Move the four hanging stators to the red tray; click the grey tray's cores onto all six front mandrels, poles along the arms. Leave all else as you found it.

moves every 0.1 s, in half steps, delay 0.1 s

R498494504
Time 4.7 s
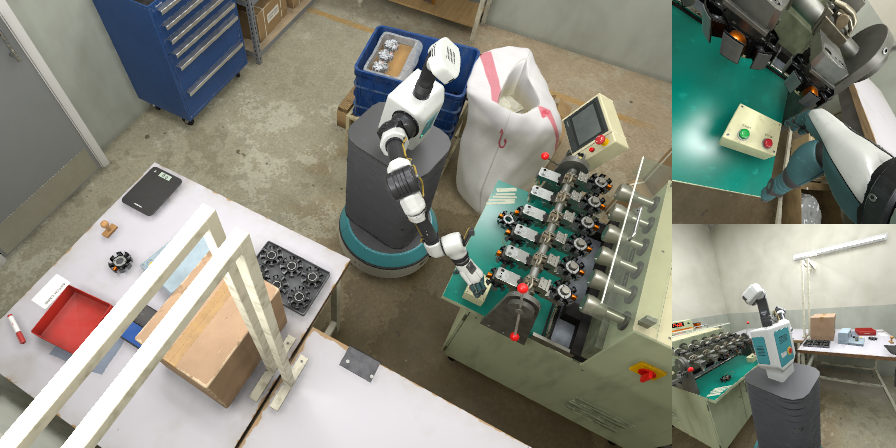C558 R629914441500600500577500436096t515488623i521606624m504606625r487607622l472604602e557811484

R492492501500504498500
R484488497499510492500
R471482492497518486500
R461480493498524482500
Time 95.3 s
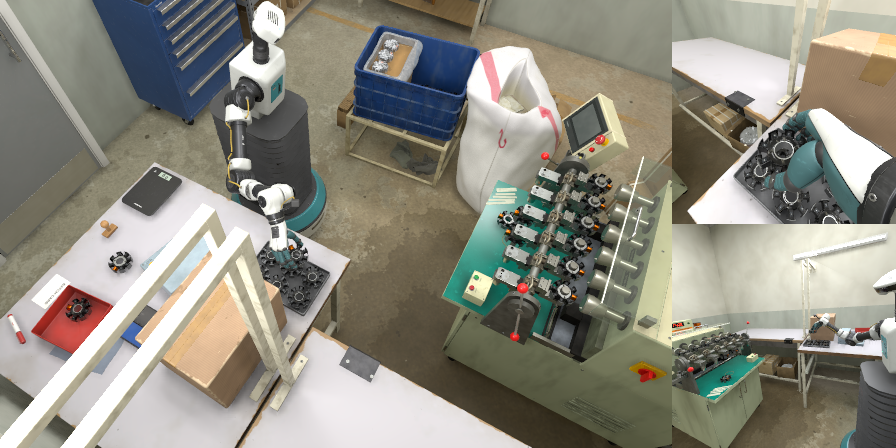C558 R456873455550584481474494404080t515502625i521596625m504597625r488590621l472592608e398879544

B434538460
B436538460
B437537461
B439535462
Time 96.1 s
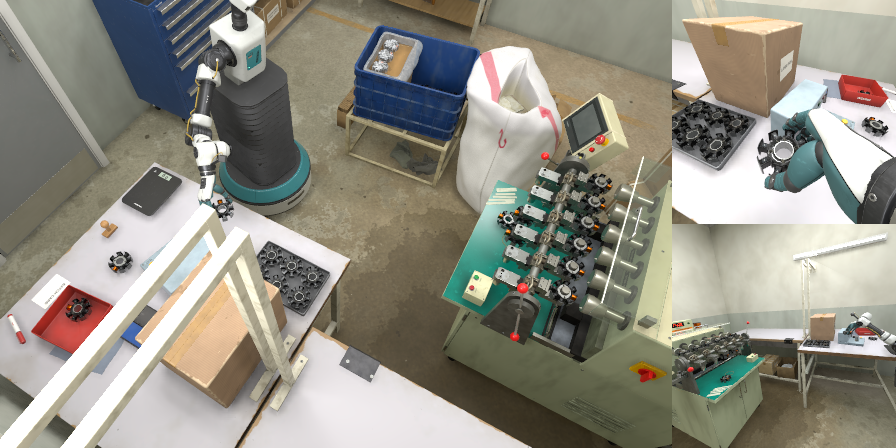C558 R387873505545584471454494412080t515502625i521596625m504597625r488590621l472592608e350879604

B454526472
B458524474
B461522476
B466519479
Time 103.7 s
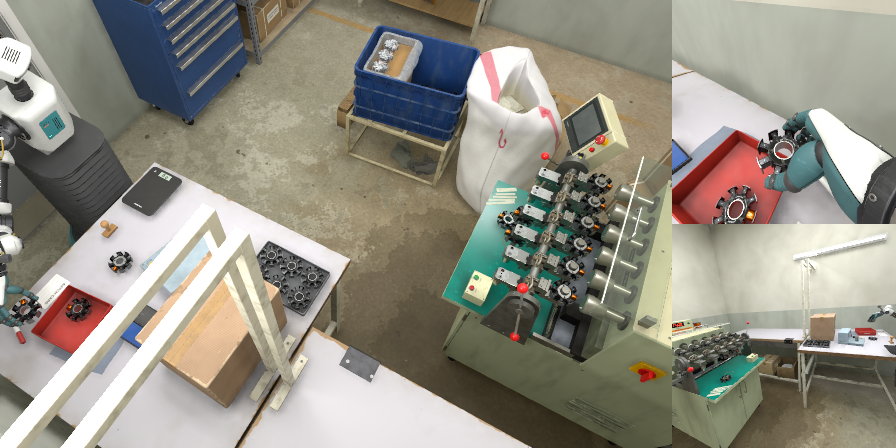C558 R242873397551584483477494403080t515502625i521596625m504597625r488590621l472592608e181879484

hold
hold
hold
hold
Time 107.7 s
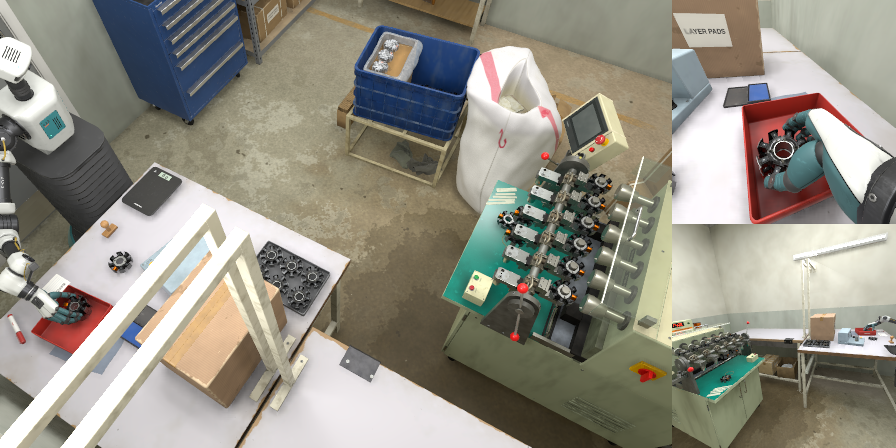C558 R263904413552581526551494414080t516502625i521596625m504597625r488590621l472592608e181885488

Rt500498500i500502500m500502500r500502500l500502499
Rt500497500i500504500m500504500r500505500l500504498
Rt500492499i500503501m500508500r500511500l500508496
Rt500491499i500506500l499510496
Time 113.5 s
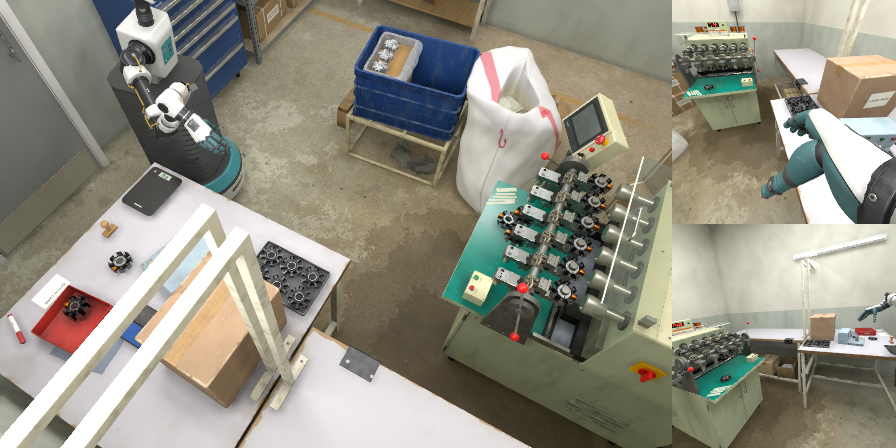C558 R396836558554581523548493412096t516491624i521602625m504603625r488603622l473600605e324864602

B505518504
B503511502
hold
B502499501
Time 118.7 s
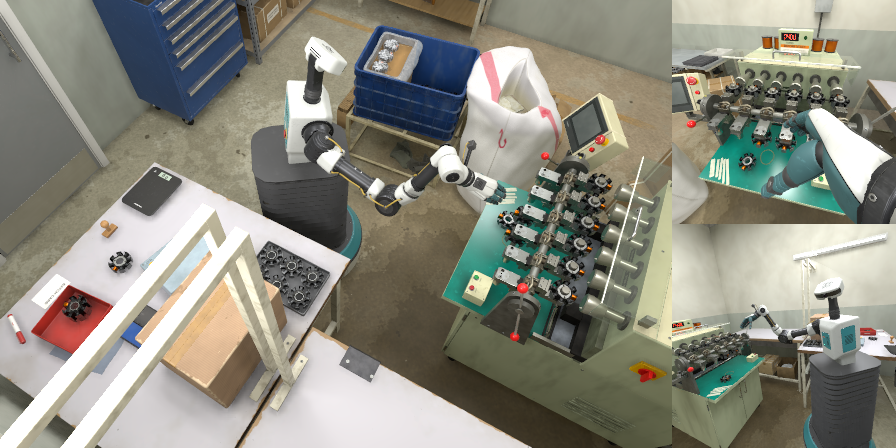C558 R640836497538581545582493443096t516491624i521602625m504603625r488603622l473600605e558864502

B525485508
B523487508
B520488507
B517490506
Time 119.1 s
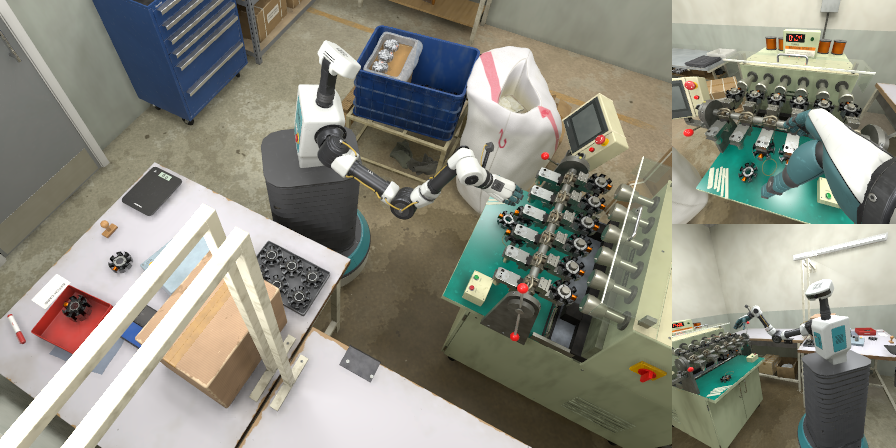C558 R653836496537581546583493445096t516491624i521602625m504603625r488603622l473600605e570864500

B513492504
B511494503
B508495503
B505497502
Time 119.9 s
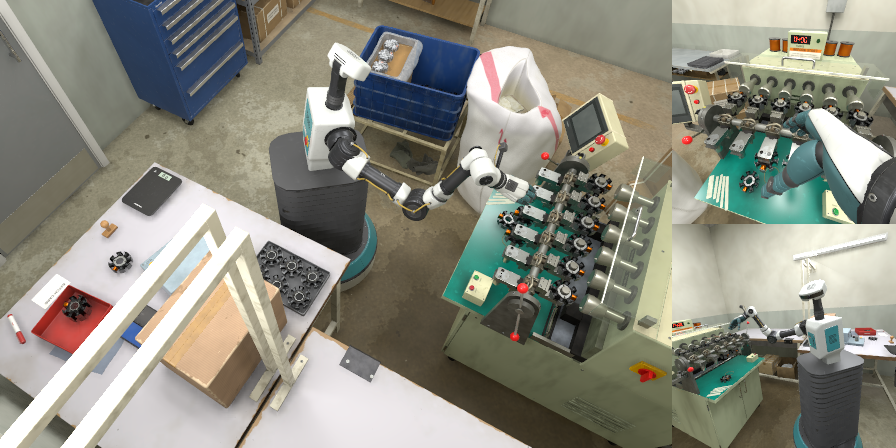C558 R661836496537581547584493446096t516491624i521602625m504603625r488603622l473600605e577864498

hold
R488510497500506500500t500497499i500503499m500503500r500503500l499504498
R471524490500512500500
R452544480500522500500
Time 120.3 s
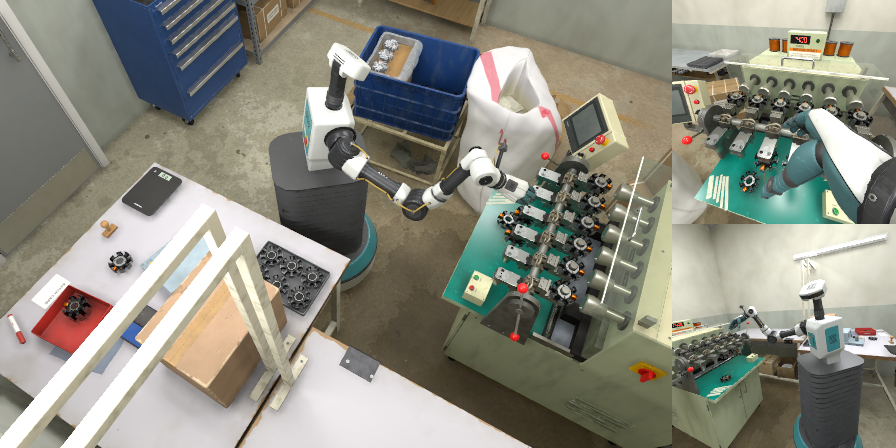C558 R660837495538581545582493444096t516490624i521604625m504604626r487605622l472602604e574867495

R442558475500528500500
R442574477500534500500
R450584484500536500500
R465592493500536500500
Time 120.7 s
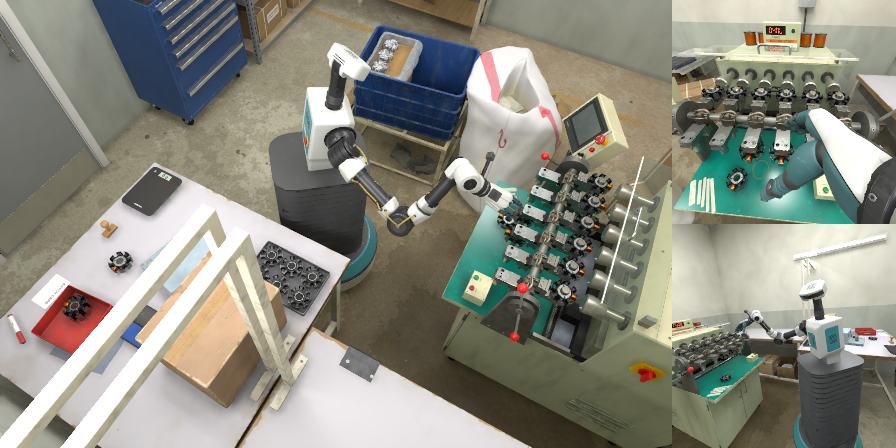C558 R650850490547581537569493428096t516488623i521605624m504606626r487606622l472604603e556876481

R480598500500536500500
R492600503500536502500
R497602506500536502500
R499602506500538500500
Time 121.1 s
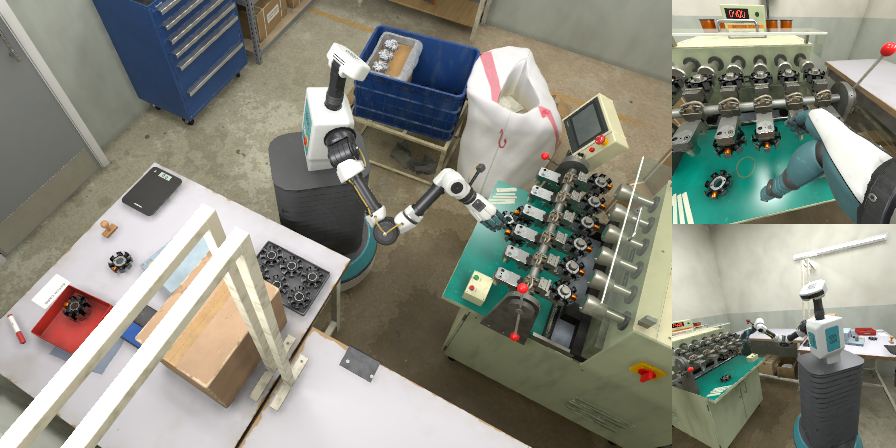C558 R647870488554581524549493413096t516488623i521605624m504606625r487606622l472604603e550891487

R496602504500538500500
R496600504500536500500
R496592504500534500500
R498572504500526500500
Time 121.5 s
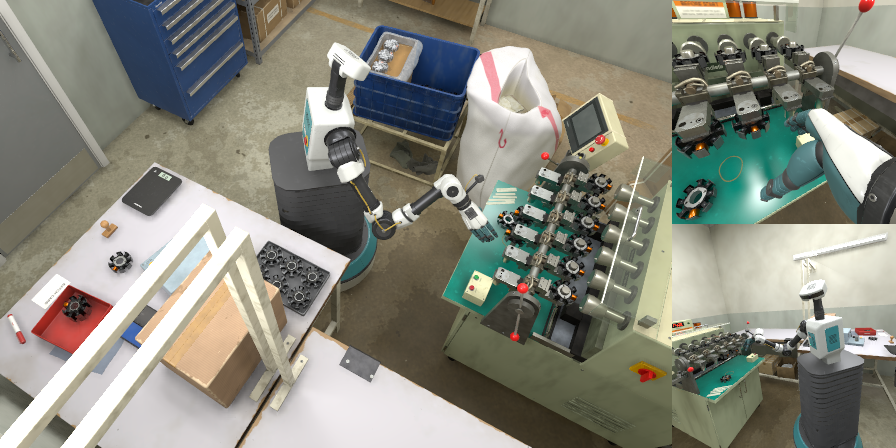C558 R647891489558580510526493404096t516488623i521605624m504606625r487606622l472604603e548905504

R498550504498520500500
R498524502
hold
R498496500500500500500
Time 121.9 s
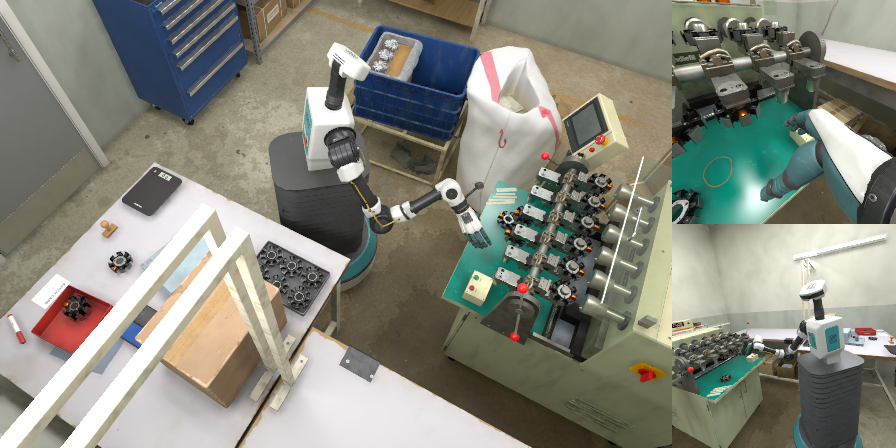C558 R647901489559581503515493401096t516488623i521605624m504606625r487606622l472604603e547908509

hold
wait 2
R512494495
R529494486
R550494478500502500500
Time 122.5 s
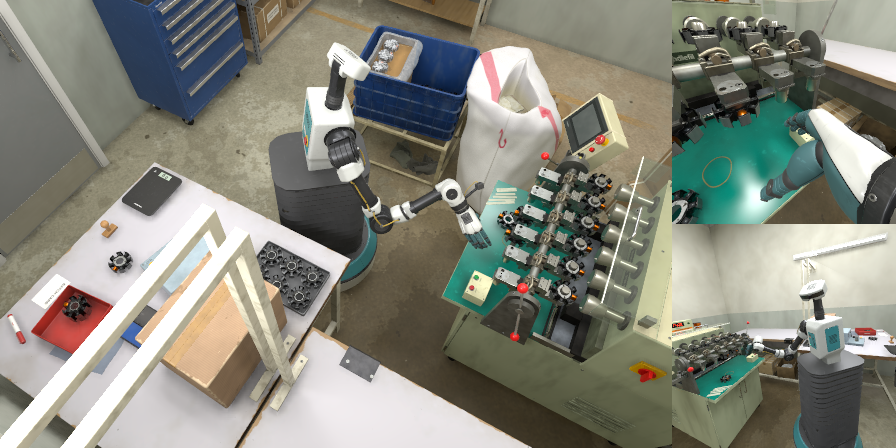C558 R648900488559581503515493401096t516488623i521605624m504606625r487606622l472604603e549907510

R562494475
R568492478500504500500
R568492478500506500500
R565490483
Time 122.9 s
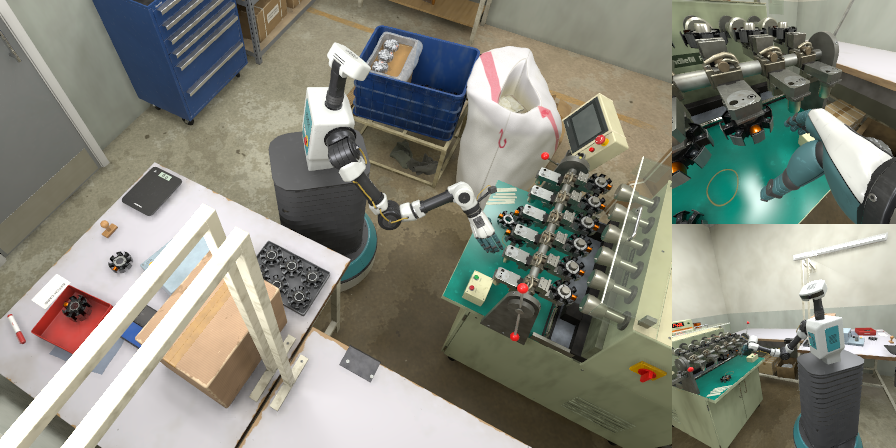C558 R661900483559581502513493401096t516488623i521605624m504606625r487606622l472604603e560900514

R559488483
R543482490500496498500
R528476496500492498500
R518472500500488500500
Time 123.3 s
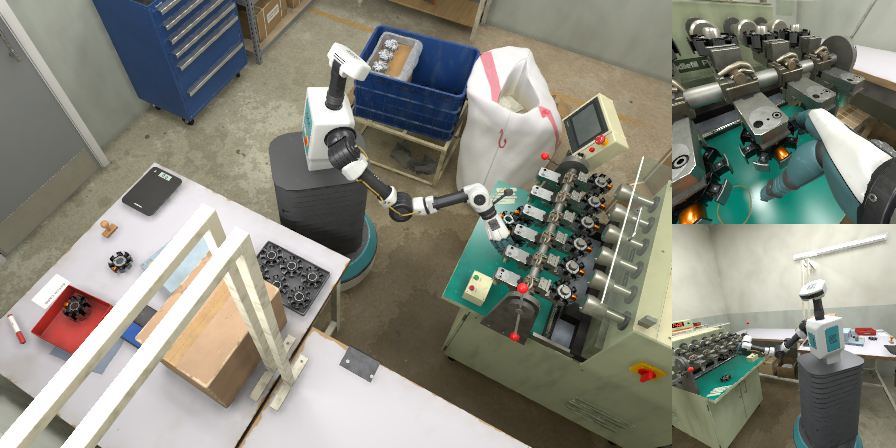C558 R672898480559581502513494401096t516488623i521605624m504606626r487606622l472604603e568894516

R516470503500486500500
R514472503500486500500
R510474501500486498500
R504482502
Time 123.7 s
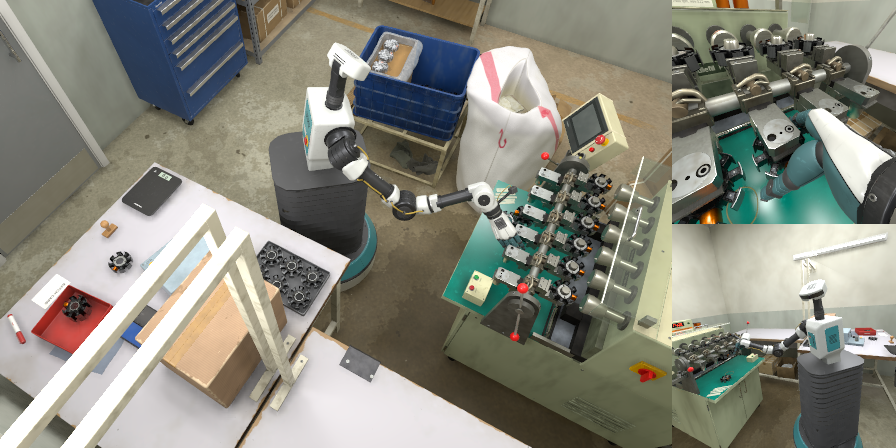C558 R676894480558581508522494403096t516488623i521605624m504606626r487606622l472604603e570891515

R500488502
hold
hold
hold
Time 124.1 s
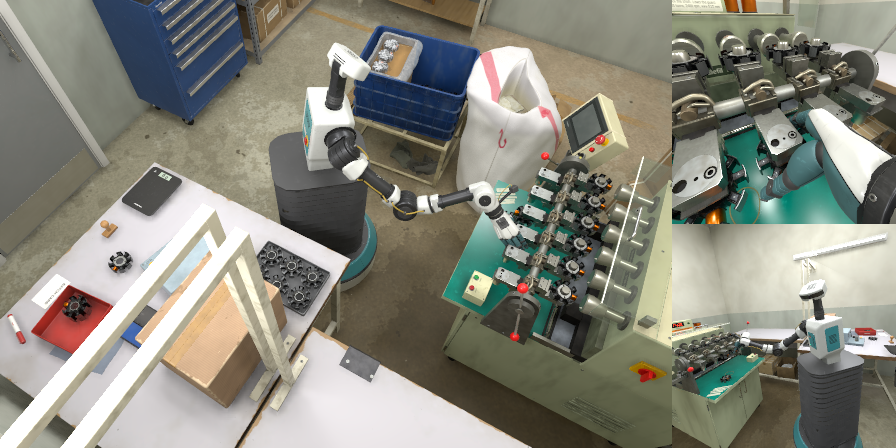C558 R677892480558581509525493403096t516488623i521605624m504606626r487606622l472604603e570890514

Rt499516501i500484501m500489500r500488500l501491504
hold
Rt500514501m500489500r500488500l500493504
Rt500509501i500495501m500499500r500495500l500496502
Rt501533500i500483502m500494500r500498500
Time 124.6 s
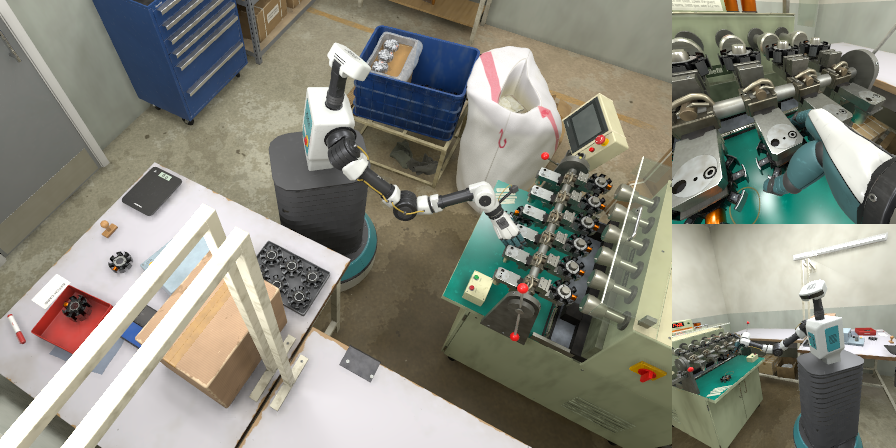C558 R677892480558581509524494403083t515498624i521595625m504596625r488593622l472595607e570890514

Rt503554492i499470500m500488500
Rt504561487i499465498m500484499
Rt504559485i499463497m500482498r500499500l500499500
R498500498
R498508498i500463497
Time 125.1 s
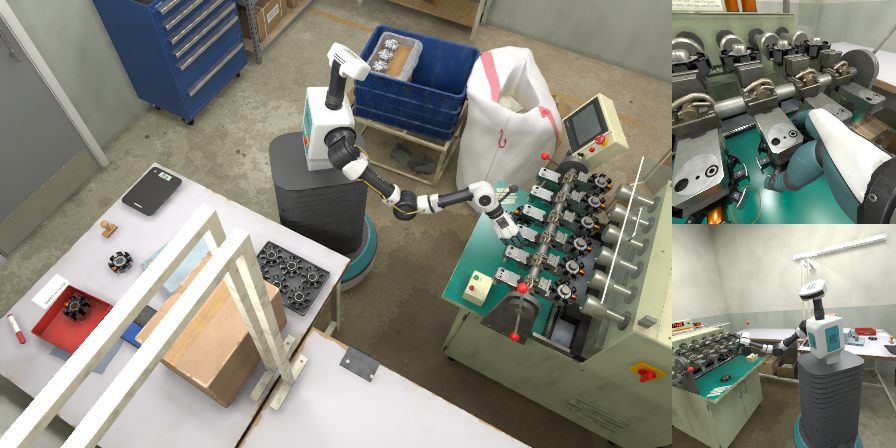C558 R677892481558581510525494403080t515502625i520596625m503597625r488592622l473592608e570890515

R498516498m501482499
R498524498
R500536498
R500546498t502558486r500492500
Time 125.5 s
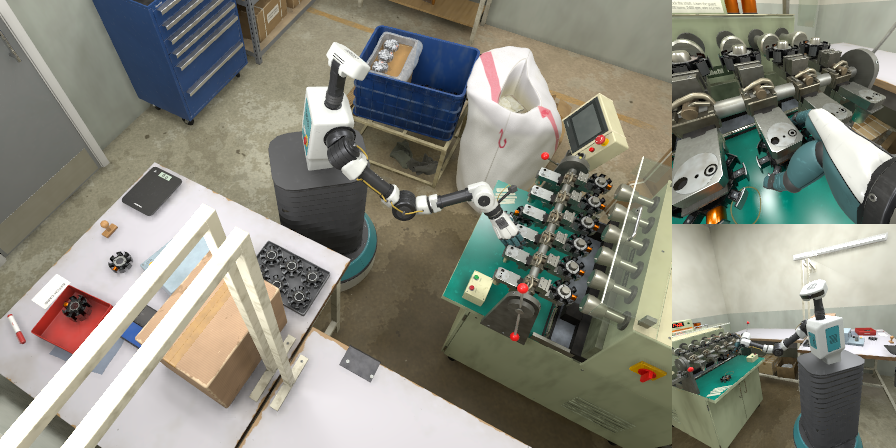C558 R676895481558581510525494403080t517502625i521596625m504597625r488591622l473592608e569892515

R496536500
R494530501498500500500
R482520503r500496500
R463504509
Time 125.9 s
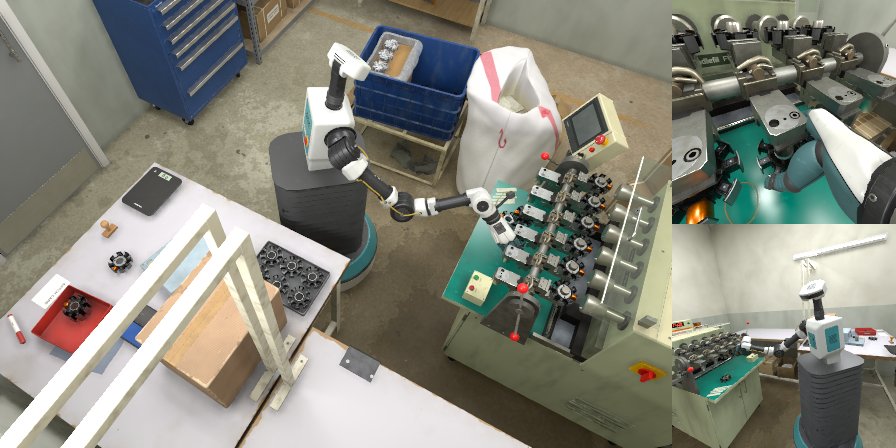C558 R676903480558581509525493403080t515502625i521596625m504597625r488589622l473592608e566895515

R443494513
R427492516
R419492519
R413490521
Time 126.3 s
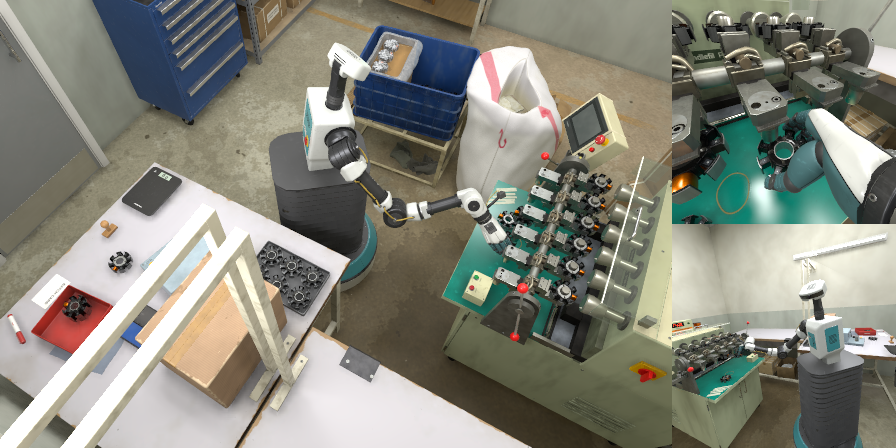C558 R665904483558581509525493403080t515502625i521596625m504597625r488590622l473592608e556902509

R420478527
R437462533500504502500
R471440543500508504500
R510422549500512504500
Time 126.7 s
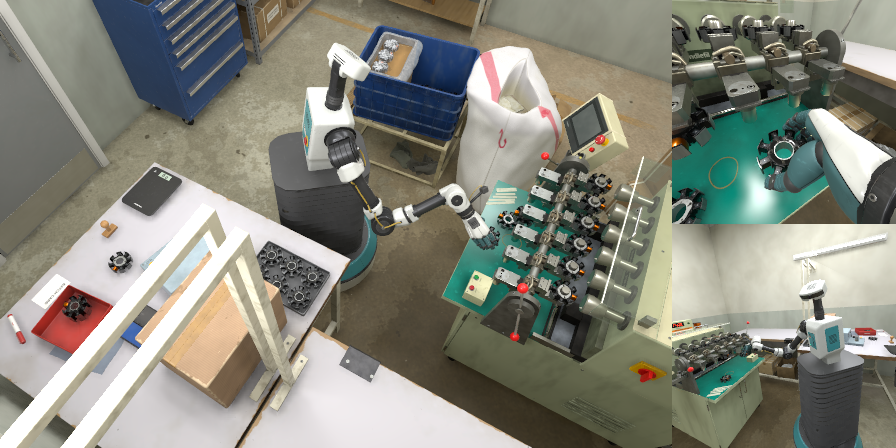C558 R651899488558581508523493403080t515502625i521596625m504597625r488590622l473592608e550906508

R541412555500514504500
R551414556500514504500
R553416558500512504500
R555420560500510504500
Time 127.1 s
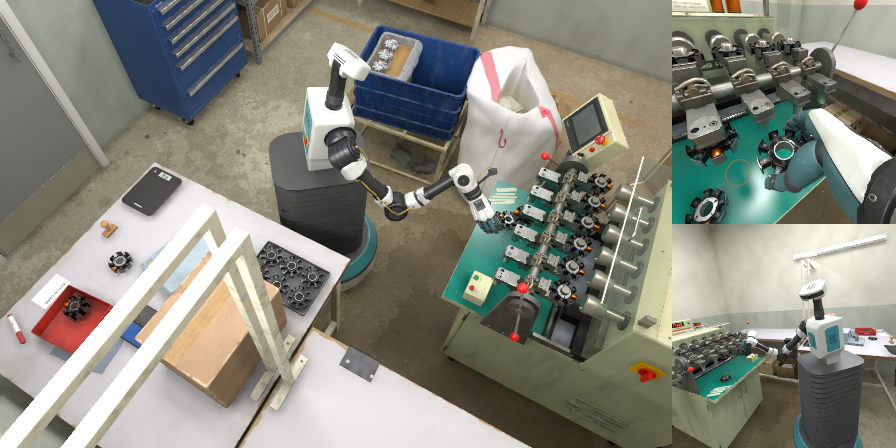C558 R659884498556583503514494401080t515502625i521596625m504597625r488590622l473592608e569896528

R558428565500508502500
R562438569500508502500
R562442569500506502500
R564440569500506500500
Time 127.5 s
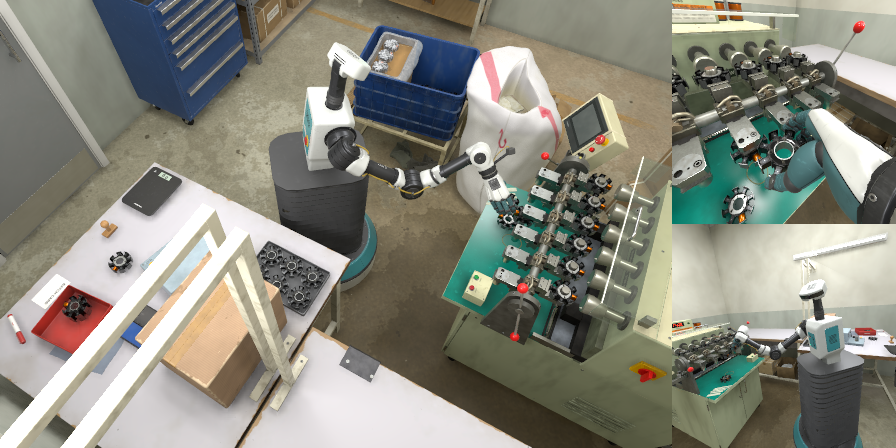C558 R671871511554584500508495400080t515502625i521596625m504597625r488590622l473592608e581880543

R562442569500506500500
R562444567500506500500
R553450560500504500500
R538462543500502500500
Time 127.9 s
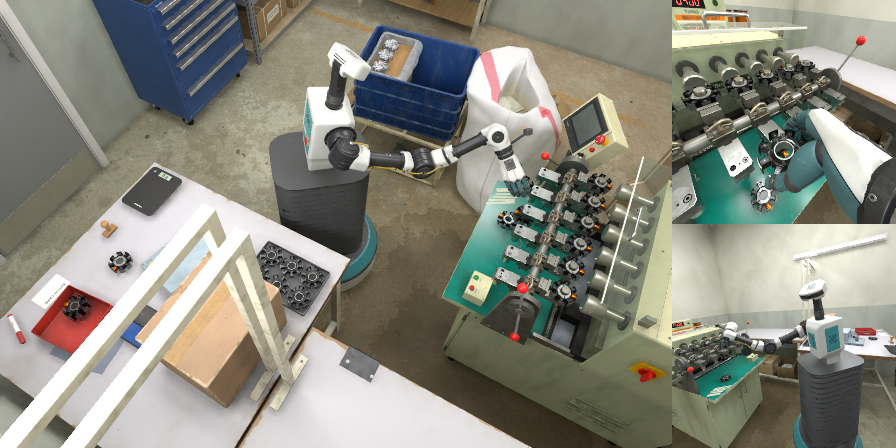C558 R684861524553585497504494400080t515502625i521596625m504597625r488590622l473592608e588860553

R520474526500502500500
hold
hold
R496496500
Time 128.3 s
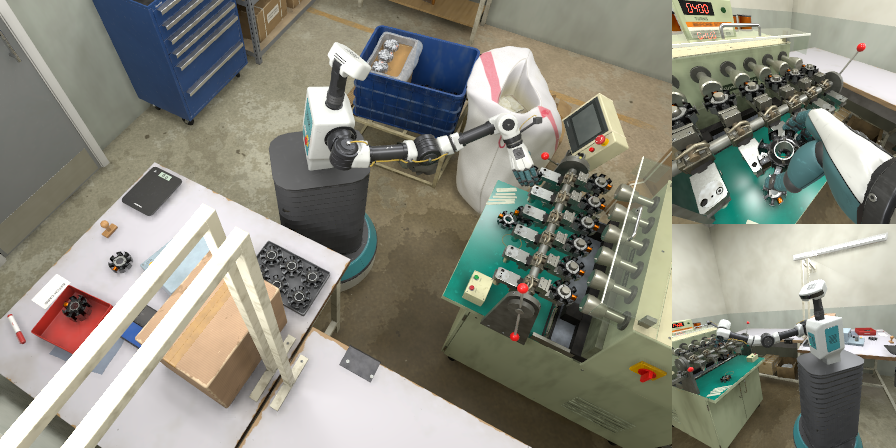C558 R688857528553585497503494400080t515502625i521596625m504597625r488590622l473592608e589853554

hold
hold
B497501498
B493503495
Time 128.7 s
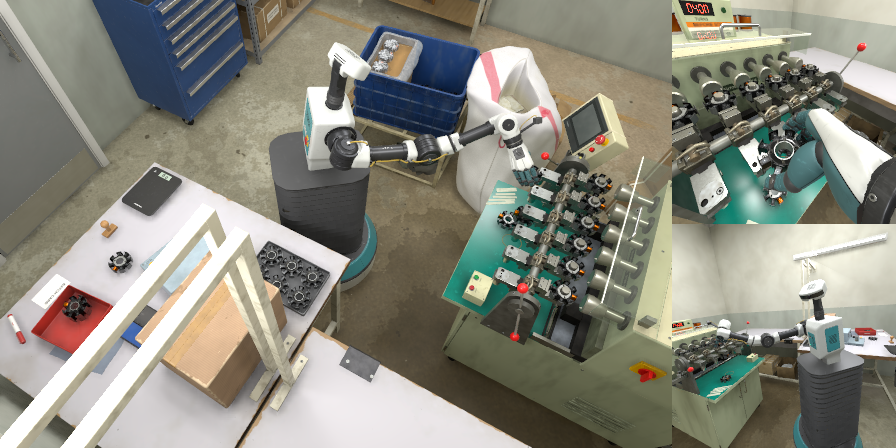C558 R688857528553585497503495400080t515502625i521596625m504597625r488590622l473592608e589853554

B487506491
B482508488
B476510484
B471512481
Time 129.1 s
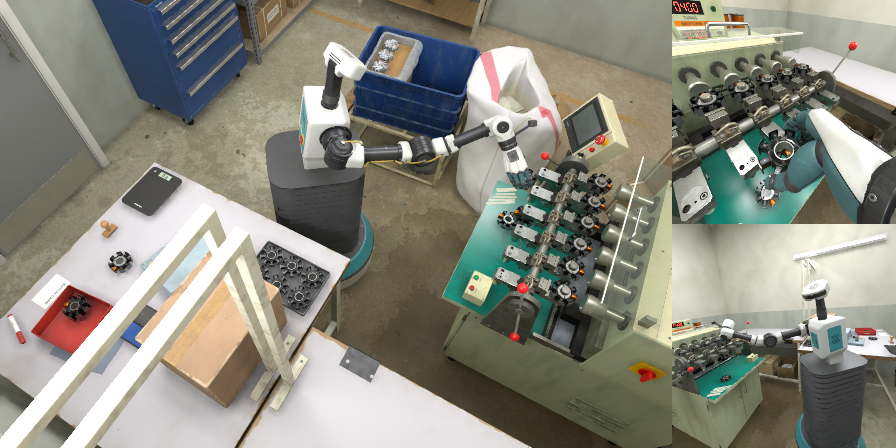C558 R679857524553585495499495400080t515502625i521596625m504597625r488590622l473592608e580853553

B466515477
Rt505558486i499463497m502481499r499495500 B461517474
B457520471
B452522468
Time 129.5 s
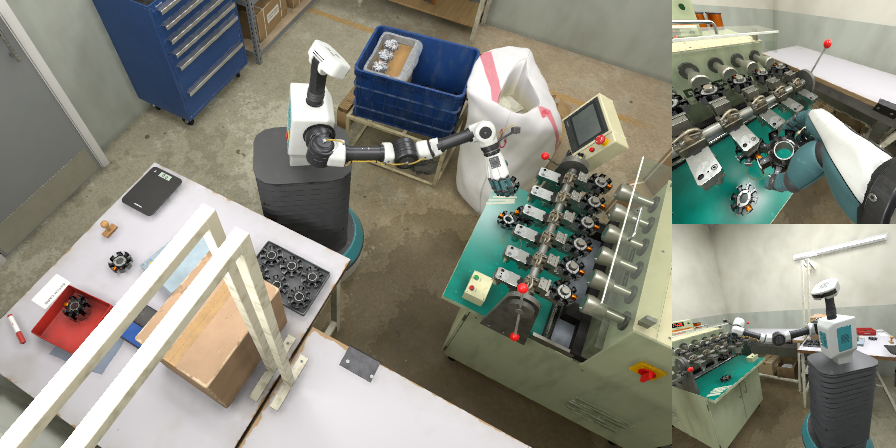C558 R658858514552585491492495400080t515502625i521596625m504597625r487590622l473592608e562853551

B449523466
B445525463
B442527460
B439528458
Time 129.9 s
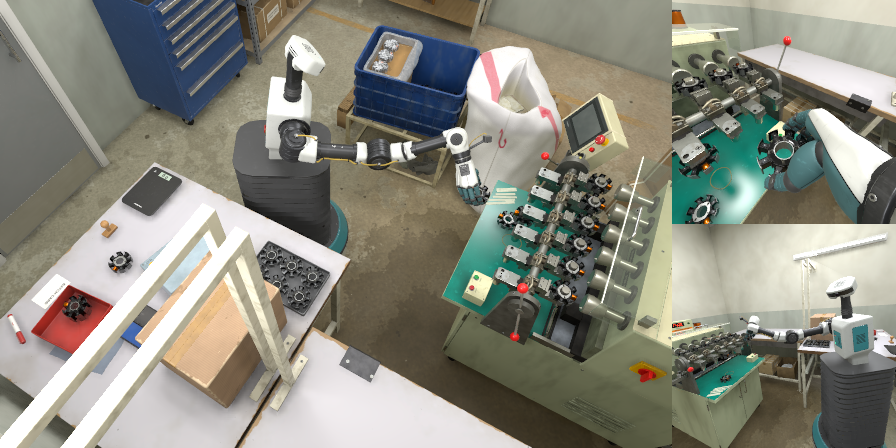C558 R626857503551585486482495402080t515502625i521596625m504597625r487590622l473592608e535853550

B436529456
B434531455
B433531455
R500498504 B430533453
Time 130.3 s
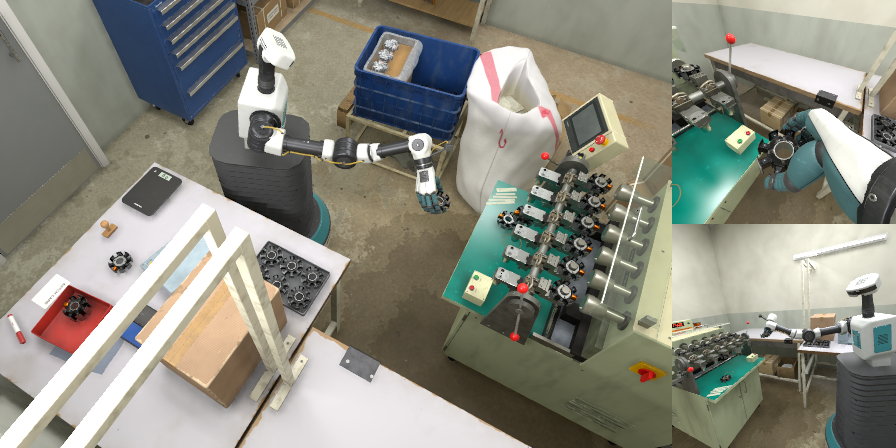C558 R587857495549585479469495405080t515502625i521596625m504597625r487590622l473592608e502853553

B429533452
B429534451
B429534451
B429534451
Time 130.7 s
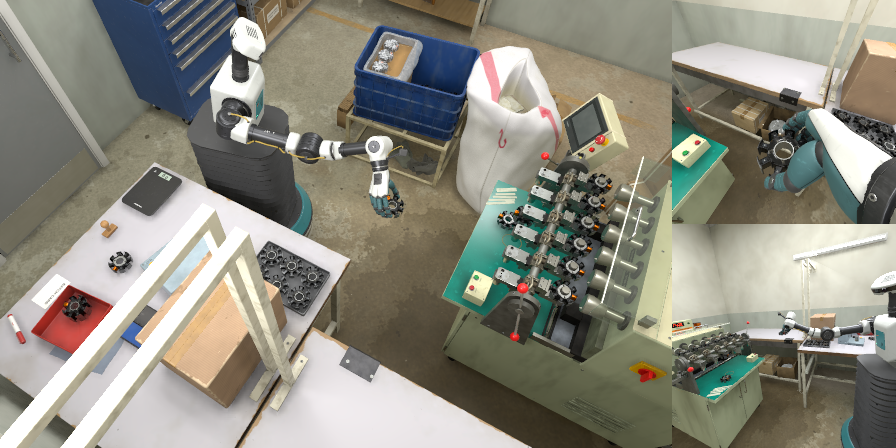C558 R543857491546585473457495410080t515502625i521596625m504597625r487590622l473592608e467853560

B430533452
B432531454
B433531454
B435531455
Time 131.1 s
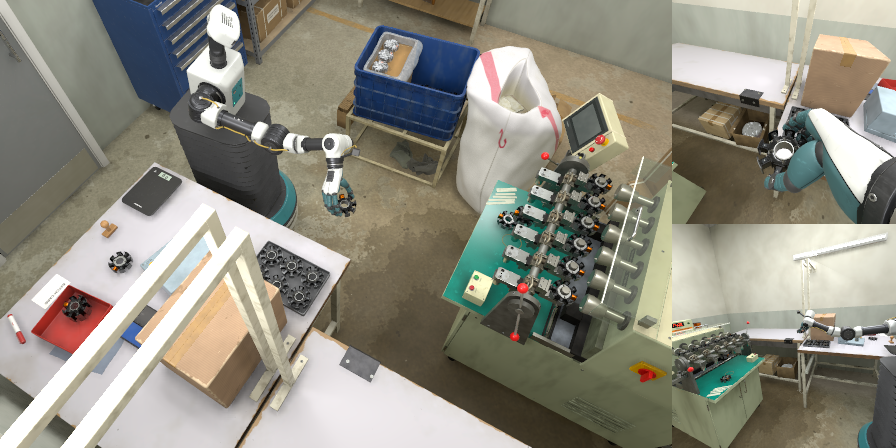C558 R500858494542585467445495417080t515502625i521596625m504597625r487590622l473592608e434853572

B437530457
B439528459
B442526461
B445525463
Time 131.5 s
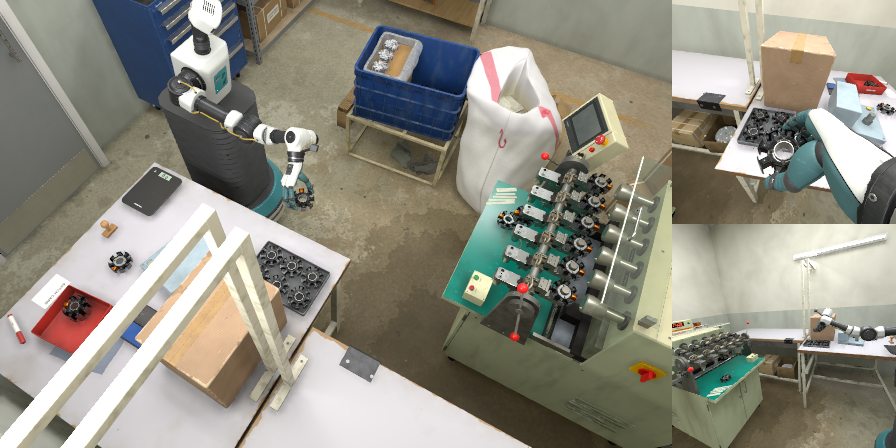C558 R463857501537585462435495424080t515502625i521596625m504597625r487590622l473592608e407853587

B450523466
B454521469
B458519471
B462517474
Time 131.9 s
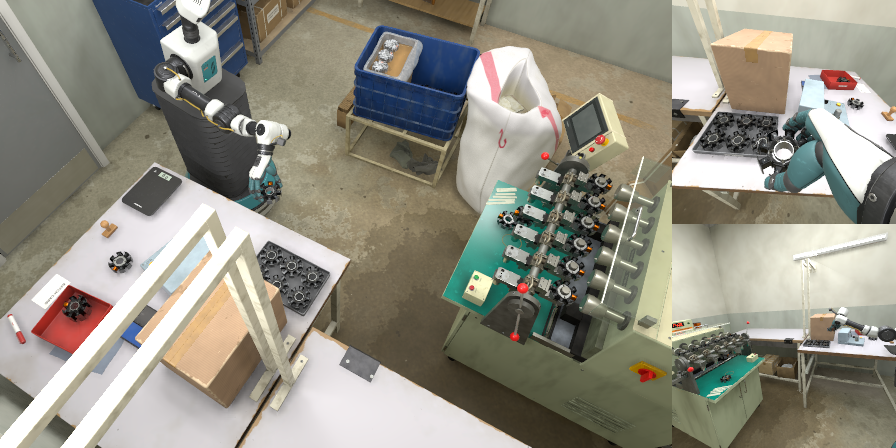C558 R435858509534585459428495430080t515502625i521596625m504597625r487590622l473592608e387853600

B468514478
B472512481
B477510485
B483508489
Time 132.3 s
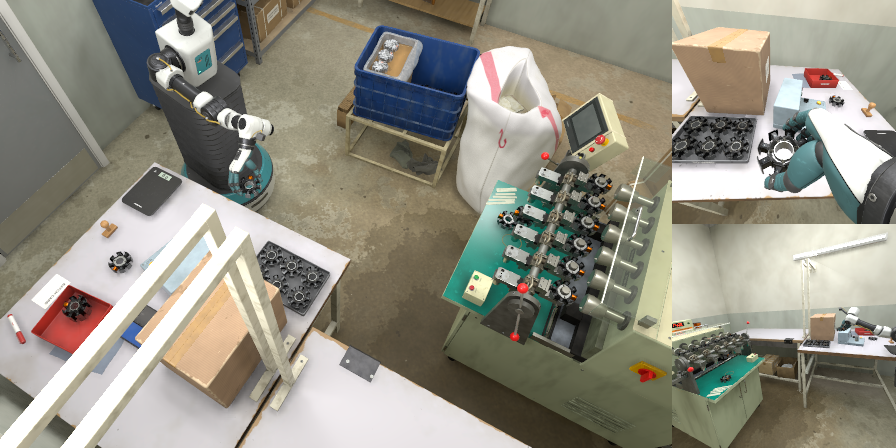C558 R418857516531585457425495435080t515502625i521596625m504597625r487590622l473592608e375853609

B488505492
B493503495
B497500499
B499497501
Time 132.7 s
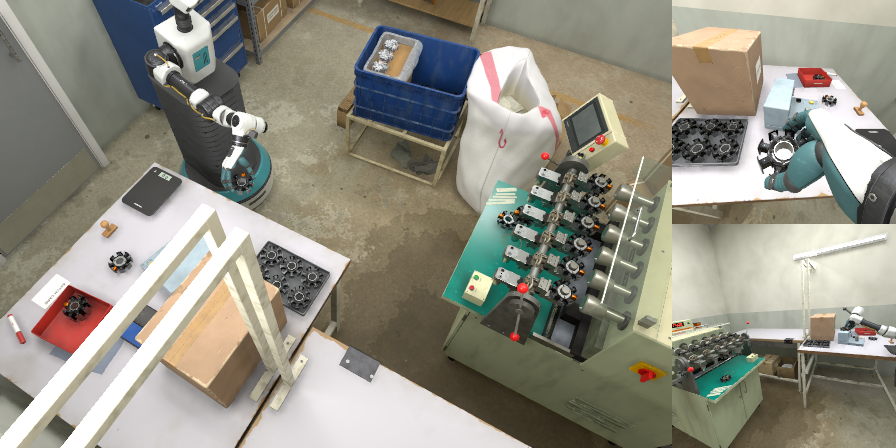C558 R413857518531585456424495436080t515502625i521596625m504597625r487590622l473592608e372853612

B498494503
B495490505
B493487507
B492483508
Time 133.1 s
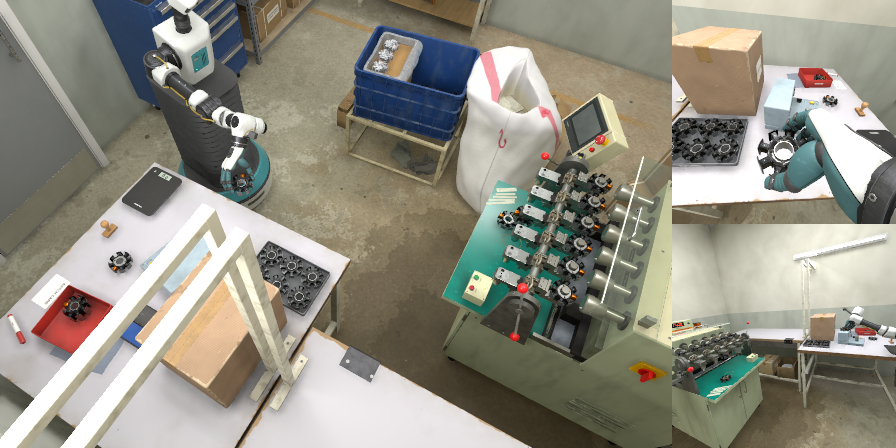C558 R412857517531585457424495435080t515502625i521596625m504597625r487590622l473592608e369853611

B491480509
B489477511
Rt505558486m500481499r501495500 B487474513
B486471515
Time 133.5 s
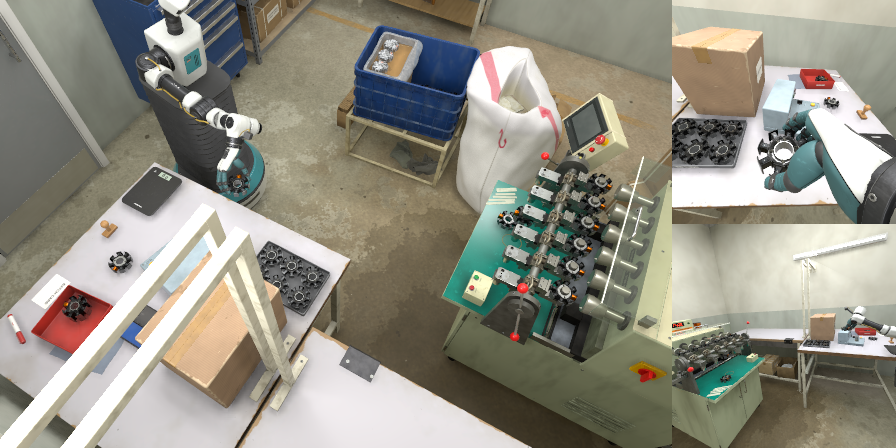C558 R409858516532585458426495433080t515502625i521596625m504597625r487590622l473592608e363853608

B485467516
B484465517
B483463518
Rr500497500 B481460520
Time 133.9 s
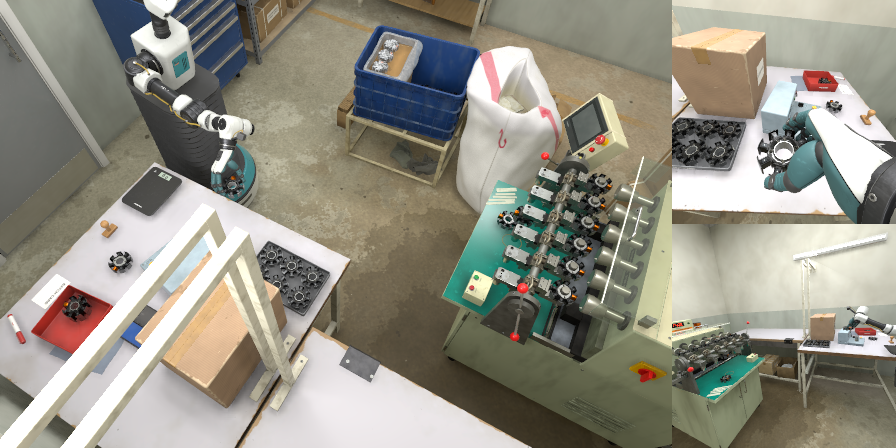C558 R403858513534585459430495429080t515502625i521596625m503597625r488589622l473592608e354853603

B480457521
B479455522
B479453523
B478452523
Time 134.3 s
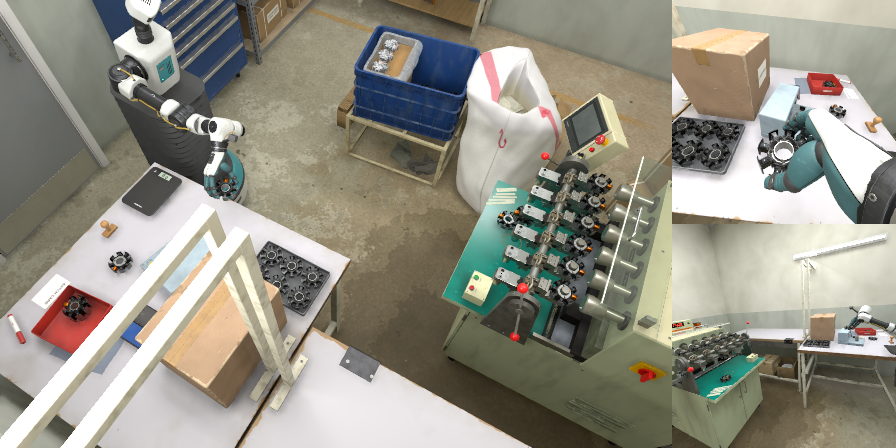C558 R397857510537585462434495425080t515502625i521596625m503597625r488589622l473592608e342853597

B477449524
B476448525
B476447526
B476447526
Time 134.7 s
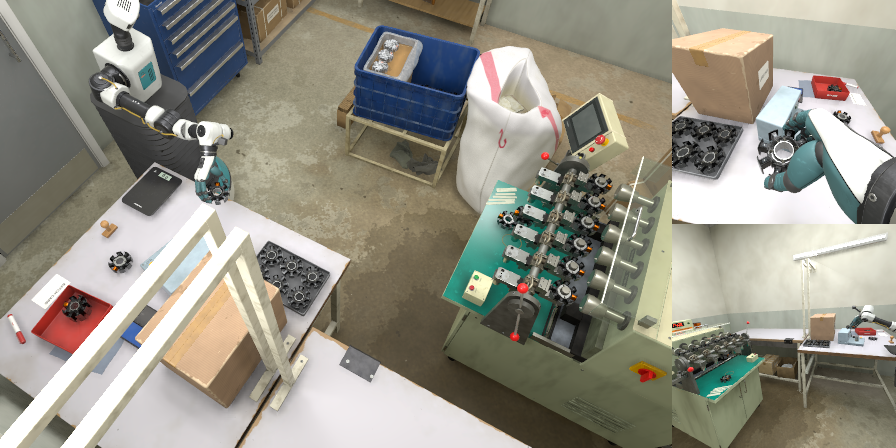C558 R390857506540585464440495420080t515502625i521596625m503597625r488589622l473592608e328853588

B476446526
B475445527
B475445527
B474444527
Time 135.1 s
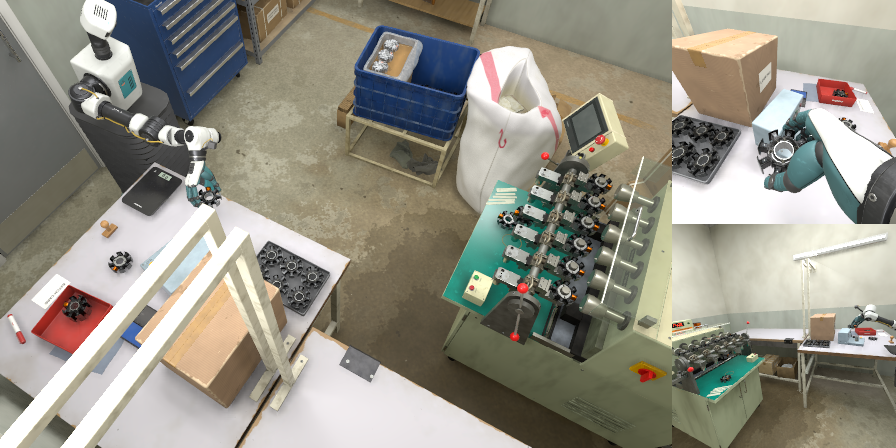C558 R383857501542585468446495416080t515502625i521596625m503597625r488589622l473592608e315853578

B474444527
B475446526
B475445527
B476447526
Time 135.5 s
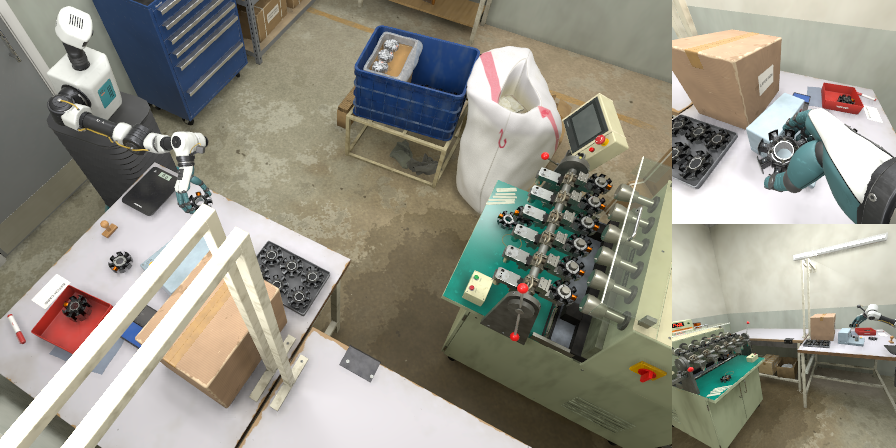C558 R375857495545585471453495412080t515502625i521596625m503597625r488589622l473592608e302853567

B476448526
B477449525
B477449525
B478451524
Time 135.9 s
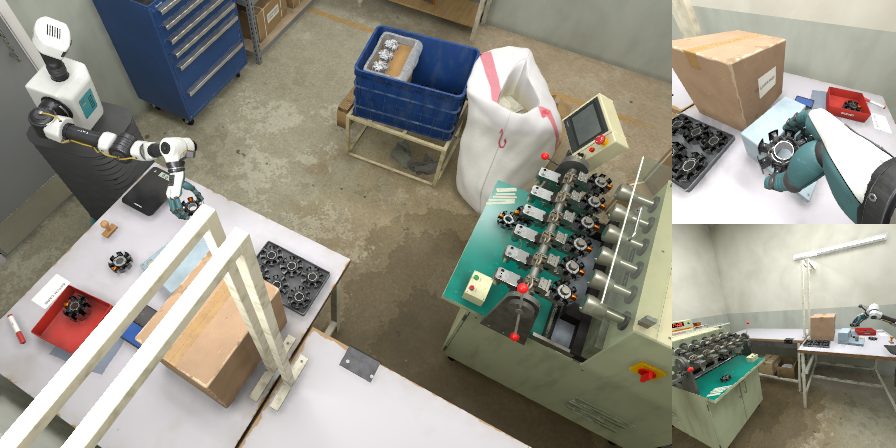C558 R370857489547585474460494409080t515502625i521596625m503597625r488589622l473592608e291853555

B478454522
B480456521
B480457521
Rt504558486m502481499r499496500 B482460520
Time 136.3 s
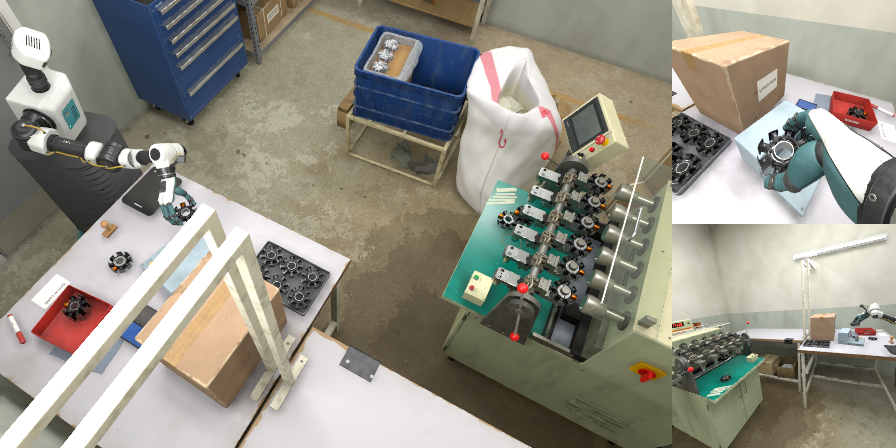C558 R365857483548585477465495406080t515502625i521596625m503597625r488589622l473592608e282853545

B482462518
B484465517
B485468515
B486471514
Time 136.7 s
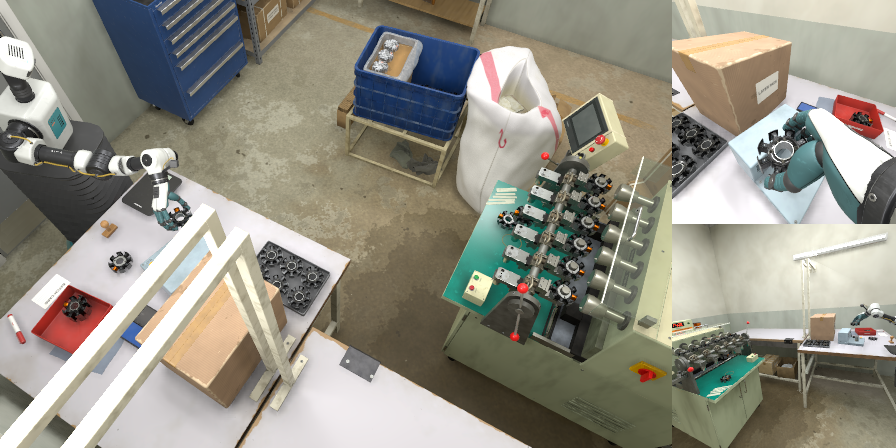C558 R361857479549585480470495405080t515502625i521596625m504597625r488589622l473592608e276853536

B488474513
B489477512
B491480510
B492483508
